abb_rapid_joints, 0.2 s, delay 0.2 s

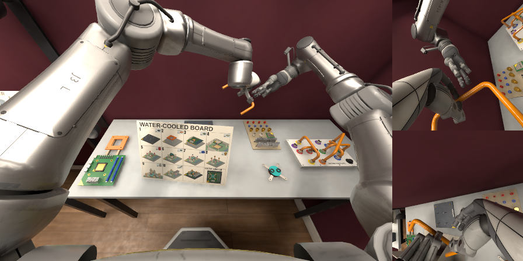R joints 70 52 -43 48 116 -98 57, 724 -316 1107, -47 84 -26, 54 4 -84, 30, tips 15 27 135, 26 74 136, 6 74 135, -11 43 71. L joints 115 12 -105 63 -112 29 -140, 719 -247 1105, 53 3 -85, -47 84 -26, 0, tips 18 -41 122, 19 -63 123, 7 -48 68, -11 -46 60. Torso joints 759. Base. Camera 137 -4 1457, 68 0 -74, -1 -100 0
T_ROB_R: MoveAbsJ [70.1,52.2,-43.0,48.0,115.8,-97.6,56.6], vmax, fine, tool0;
T_ROB_R: g_MoveTo 30.2;
T_ROB_R: Set_thumb [14.7,27.3,134.6];
T_ROB_R: Set_index [25.7,73.6,135.6];
T_ROB_R: Set_middle [6.4,73.7,135.3];
T_ROB_R: Set_ring [-10.7,43.4,71.1];
T_ROB_L: MoveAbsJ [115.2,11.6,-105.4,63.5,-112.1,28.7,-140.2], vmax, fine, tool0;
T_ROB_L: g_MoveTo 0.0;
T_ROB_L: Set_thumb [18.1,-40.9,121.6];
T_ROB_L: Set_index [19.3,-62.7,122.7];
T_ROB_L: Set_middle [7.2,-48.2,67.9];
T_ROB_L: Set_ring [-10.8,-46.4,59.8];
Set_torso [758.9];
Set_base [0.0,0.0,0.0];

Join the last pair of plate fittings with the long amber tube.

T_ROB_R: MoveAbsJ [69.7,52.6,-42.9,49.2,116.0,-97.3,57.3], vmax, fine, tool0;
T_ROB_R: g_MoveTo 30.0;
T_ROB_R: Set_thumb [15.0,27.2,134.6];
T_ROB_R: Set_ring [-10.7,43.5,71.0];
T_ROB_L: MoveAbsJ [115.2,11.9,-105.5,63.9,-112.4,28.7,-139.9], vmax, fine, tool0;
T_ROB_L: Set_thumb [18.9,-51.9,117.4];
T_ROB_L: Set_index [21.0,-51.5,117.3];
T_ROB_L: Set_middle [7.2,-48.0,67.6];
